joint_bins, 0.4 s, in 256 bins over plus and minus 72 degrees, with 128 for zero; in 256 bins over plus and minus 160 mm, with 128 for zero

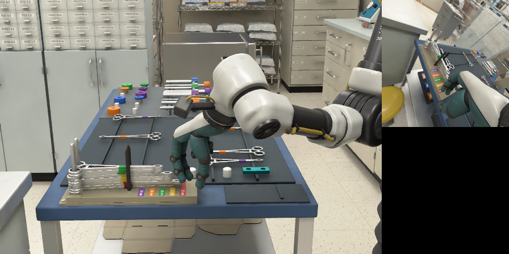R joints 14 2 96 -36 -106 79, 415 -349 62, 0 0 -100, -2 -100 0, 24, tips 15 27 125, 23 66 125, 6 66 125, -10 40 66, -21 39 59. Torso joints 425. Base. Camera 942 283 426, -61 -73 -31, -77 64 -1

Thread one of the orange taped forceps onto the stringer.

129 127 126 127 127 131 64 128 128 128 128 128 128 128 128 128 128 128 128 128 128 128 128 128 128 128
